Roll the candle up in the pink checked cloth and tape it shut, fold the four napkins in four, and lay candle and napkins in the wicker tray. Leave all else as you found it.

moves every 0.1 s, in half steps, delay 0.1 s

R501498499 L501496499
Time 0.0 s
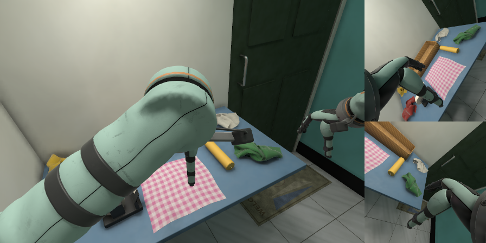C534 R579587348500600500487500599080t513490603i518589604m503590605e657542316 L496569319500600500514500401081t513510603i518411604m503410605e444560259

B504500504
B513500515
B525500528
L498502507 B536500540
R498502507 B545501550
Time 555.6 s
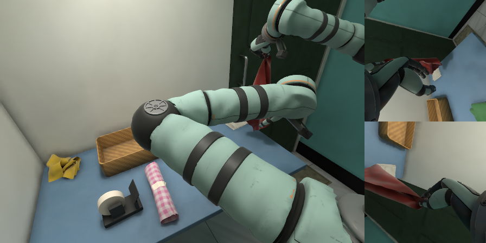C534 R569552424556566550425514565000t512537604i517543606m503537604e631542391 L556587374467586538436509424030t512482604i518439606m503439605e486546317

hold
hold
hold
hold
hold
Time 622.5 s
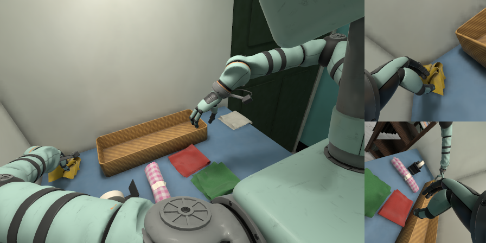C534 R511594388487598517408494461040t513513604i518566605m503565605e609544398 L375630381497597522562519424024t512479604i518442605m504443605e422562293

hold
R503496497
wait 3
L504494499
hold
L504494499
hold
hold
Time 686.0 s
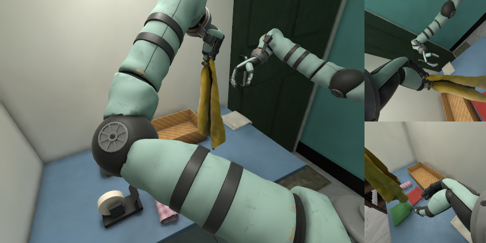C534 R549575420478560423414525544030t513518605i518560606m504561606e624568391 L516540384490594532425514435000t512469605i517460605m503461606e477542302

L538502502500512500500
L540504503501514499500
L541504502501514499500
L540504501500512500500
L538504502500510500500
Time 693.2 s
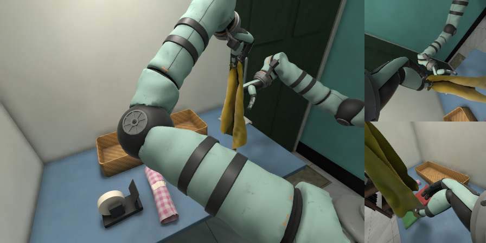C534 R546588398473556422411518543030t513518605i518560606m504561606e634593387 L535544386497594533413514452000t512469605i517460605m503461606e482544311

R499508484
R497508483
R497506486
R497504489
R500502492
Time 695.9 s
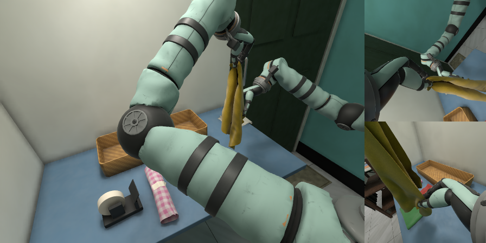C534 R544591394473556422411518543000t512533606i517540605m504540607e634597386 L535544386497594533413514452000t512469605i517460605m503461606e482544311

hold
hold
hold
hold
hold
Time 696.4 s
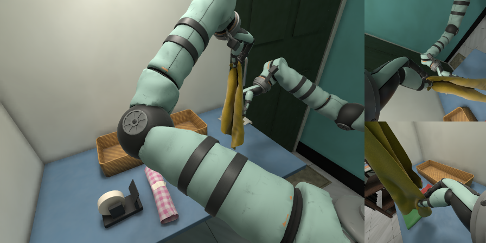C534 R544591394473556422411518543000t513534606i518541605m504540607e634597386 L535544386497594533413514452000t512469605i517460605m503461606e482544311

hold
hold
hold
hold
hold
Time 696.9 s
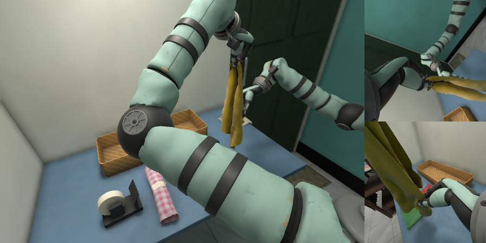C534 R544591394473556422411518543000t513534606i518541605m504540607e634597386 L535544386497594533413514452000t512469605i517460605m503461606e482544311

hold
hold
hold
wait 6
R506494503504500499500 L497496497
R510490507509500497500 L492496494
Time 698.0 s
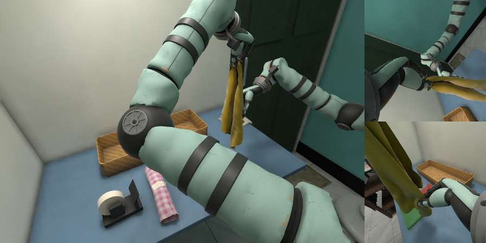C534 R544591394473557422412518543000t513534606i518541605m504540607e634597386 L535544386497594533413514452000t512469605i517460605m503461606e482544311

R514484512511500495500 L486498494501498501500
R518480516514500492500 L482500493501496501500
R518478516517500492500 L482500493500496500500
R518476516517500492500 L483500494
R518476516517500492500 L485500496500498500500
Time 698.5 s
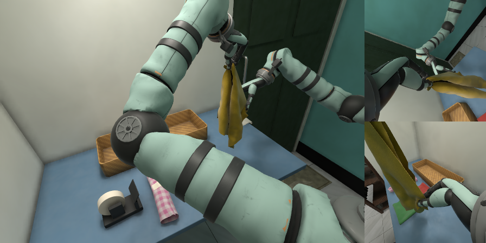C534 R548587399477568430413517545000t513534606i518541605m504540607e636591389 L530545385496594533414514450000t512469605i517460605m503461606e480545309

R517478514517500492500 L486502497500496500500
R517478514519500490500 L490502498499496501500
R515476513519500490500 L492502500500496503500
R514478512517500492500 L492502500501496501500
R513478513517502492500 L493502498501494501500
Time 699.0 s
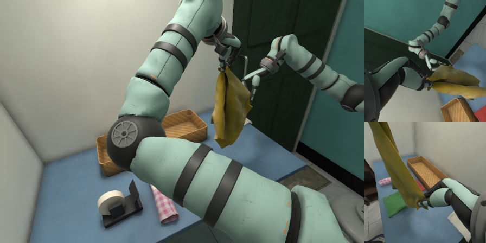C534 R553582404484580443414517548000t513534606i518541605m504540607e637583392 L527546385494594533416513447000t512469605i517460605m503461606e479546307

R513476513517502492500 L493504498500494503500
R514476512517502492500 L494506500500496503500
R513478510519500490500 L496506501501496501500
R511480509517500489500 L496506501501496501500
R511480509516502490500 L496508501500496503500
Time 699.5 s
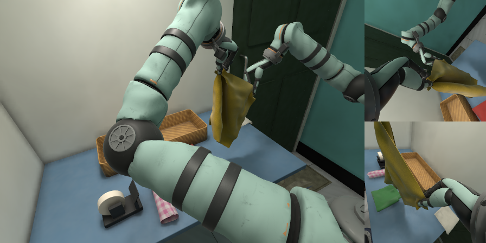C534 R556577408490590458416516552000t513534606i518541605m504540607e638575394 L524548386491594533419513443000t512469605i517460605m503461606e478547305

R511478509517502492500 L499508501500496503500
R511478509519500490500 L499510501501496501500
R510478507517500489500e489480500 L499512501501496501500
R508480506516502490500 L499512501500496503500
R508480506517502492500 L499512501499496501500
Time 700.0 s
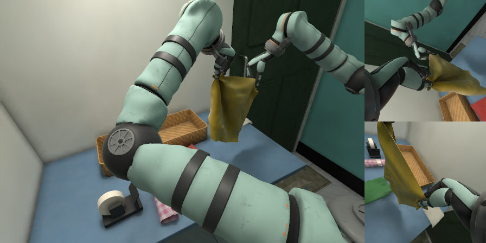C534 R558572411499596472418515556000t513535606i518541605m504540606e638568394 L523552387488593533421511440000t512469605i517460605m503461606e477548305

R510480507517500489500 L500512503500496500500
R510480504517500489500 L500514503501496501500
R510480504517502489500 L501514501e499504499
R508480506516502488500 L501512501500496500500
R508482506516500488500 L503512503
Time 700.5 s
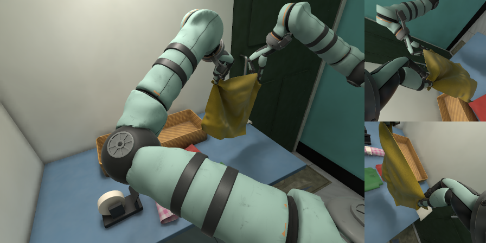C534 R561568414509599488420514559000t513535606i518541605m504540606e637562395 L522557388486593533423511437000t512469605i517460605m503461606e477549304

R508482503516500488500 L504514504500496500500
R508482503514500489500 L506514506500494500500
R508482503516500490500 L507514504
R508482503516500490500 L510514504500496500500
R507482502514502489500 L508514506
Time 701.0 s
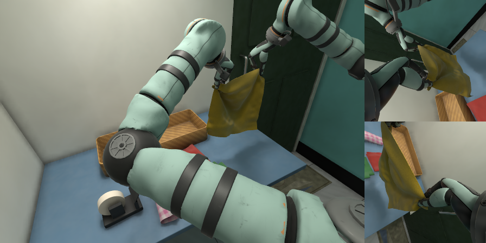C534 R563564416519598503422514561000t513535606i518541605m504540606e636555394 L523561389485594532426511434000t512469605i517460605m503461606e477551305

R504486501510502490500 L507510504500498500500
R503490500507500493500 L504506501500496500500
hold
hold
hold
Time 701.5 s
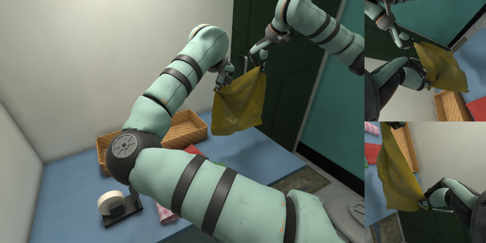C534 R563561417526596510423514562000t513535606i518541605m504540606e634552394 L524564391484594531427511432000t512469605i517460605m503461606e477552306

hold
hold
hold
hold
hold
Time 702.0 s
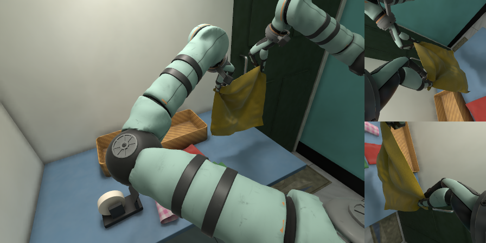C534 R564561417526596510423514562000t513535606i518541605m504540606e634552394 L524564391484594531427511432000t512469605i517460605m503461606e477552306

hold
hold
hold
hold
R507498493503500500500 L506498497500498500500
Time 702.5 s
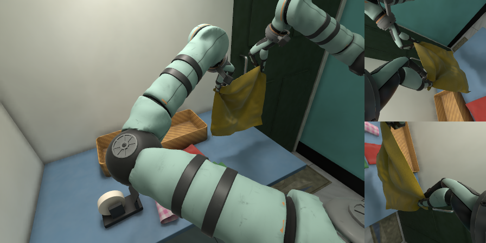C534 R564561417526596510423514562000t513535606i518541605m504540606e634552394 L524564391484594531427511432000t512469605i517460605m503461606e477552306

R513500487 L509498494500494500500
R520500481503498500500 L513498490499490499500
R524502476506498500500 L516500488496486499500
R527502476e521512505 L516500488496486499500
R527504476503498500500e523512503 L516502488497486497500
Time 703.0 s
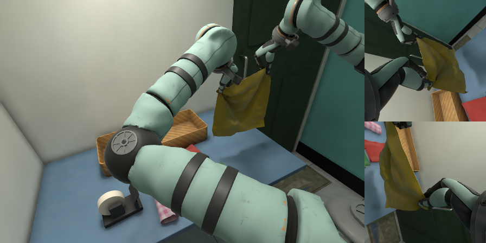C534 R568562413525596514423511562000t513535606i518541605m504540606e639552394 L527565389483594528434510426000t512469605i517460605m503461606e477551305

R524504476504498501500 L517502489497484497500
R526504475506500500500 L519502488496484496500
R527506474503500500500 L517504486494486497500
R526504475503498500500 L516502488496486499500
R526504475503498500500 L519502488497486497500
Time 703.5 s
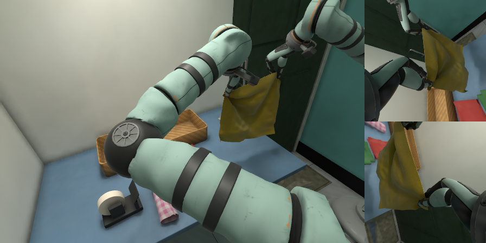C534 R575565407524595518422508562000t513535606i518541605m504540606e647553395 L531566386482596522446509416000t512469605i517460605m503461606e478547306

R526506475503498500500 L519502488496484496500
R524506476503498500500 L519504488496484496500
R524506476503500500500 L520504489497486497500
R526506475504500499500e520506500 L520504489496486499500
R527506476 L519504488494486497500
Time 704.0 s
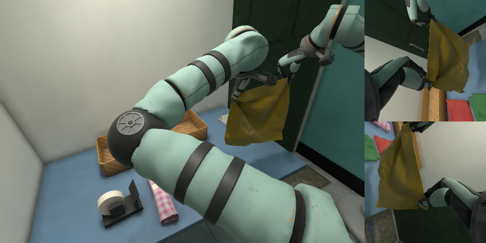C534 R582567401523595522421505561000t513535606i518541605m504540606e655552395 L536568383482597516459507409000t512469605i517460605m503461606e479544307

R526506478503500500500 L520506486496486496500
R526506475503498500500 L520504486497486497500
R524506474503500500500 L519504488497486497500
R524506474503500500500 L519504488497486497500
R524506476503500500500 L519506488499484496500
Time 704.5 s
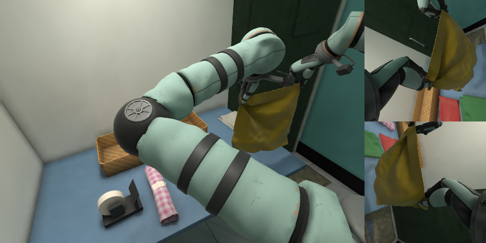C534 R589570394523594526420503560000t513535606i518541605m504540606e662552394 L541571379483598510472505404000t512469605i517460605m503461606e482541310

R524508476503500500500 L519506488499484496500
R524508476503500500500 L519504488497486497500
R524506476503500500500e518502496 L520504489497486497500
R523506475e516502496 L519506488499484499500
R522506476501500499500e517502497 L517504489500486497500
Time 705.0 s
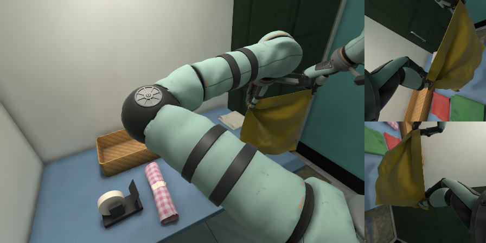C534 R595573388522593529420501560000t513535606i518541605m504540606e668551392 L546573377485599506487504401000t512469605i517459605m503461606e485537313

R517504480503500500500 L514502492500490497500
R512502486 L510500493499492499500
R506498492
L500498497
L500498497
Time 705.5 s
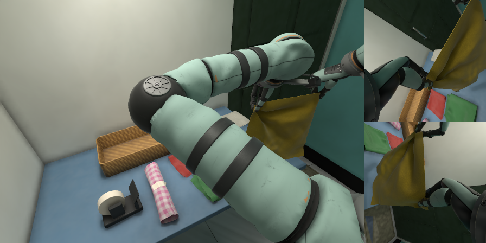C534 R599574385522593530420500560000t513535606i518541605m504540606e672550391 L549574375486599504494503400000t513469605i517459605m503461606e488535315

hold
hold
hold
hold
R500498497
